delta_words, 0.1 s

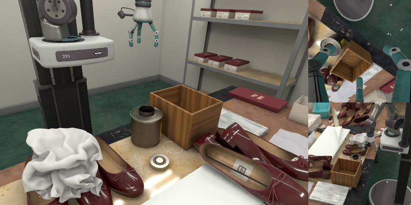R -42 120 783, -1 100 0, 68 1 73, 97, tips 0 -55 123, 48 28 124, -48 28 124. Camera 455, 2 44 90, 100 -5 0

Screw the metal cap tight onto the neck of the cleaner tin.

R right 13 down 27 near 45 ccw 9 close 10t500505500i497498500m503498500
